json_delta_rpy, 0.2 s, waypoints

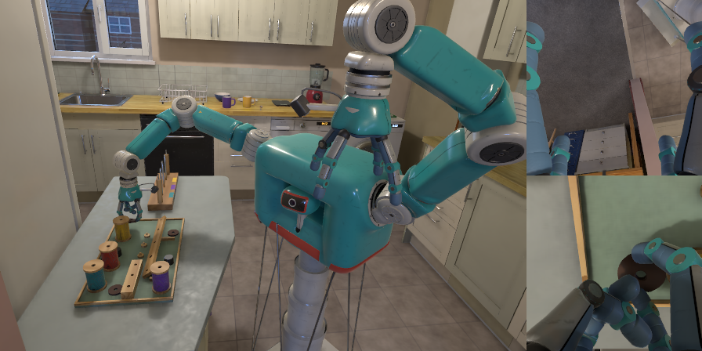R 430 -520 49, 0 0 -100, 97 23 0, 0, tips 0 24 82, 28 0 124, 0 28 124, 13 0 98. L 374 339 504, 0 0 -100, 0 -100 0, 126, tips 0 73 123, 73 0 123, 0 -73 123, -73 0 123. Base. Camera 783 601 703, -61 -69 -39, -76 64 5

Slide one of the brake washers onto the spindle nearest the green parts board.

{"right": {"position": {"x": -3.8, "y": -2.8, "z": 23.4}, "rotation": {"roll": 0.0, "pitch": 0.0, "yaw": 0.7}, "thumb": {"thumb_x": 0.0, "thumb_y": -0.6, "thumb_z": 1.9}, "index": {"index_x": -5.8, "index_y": 0.0, "index_z": -1.5}, "middle": {"middle_x": 0.0, "middle_y": -5.6, "middle_z": -1.4}, "ring": {"ring_x": 1.8, "ring_y": 0.0, "ring_z": -2.7}}, "left": {"position": {"x": 0.1, "y": 0.1, "z": 0.0}, "rotation": {"roll": -0.1, "pitch": -0.2, "yaw": 0.0}}, "base": {"forward": -0.6, "left": 0.0, "turn_left": 0.1}}
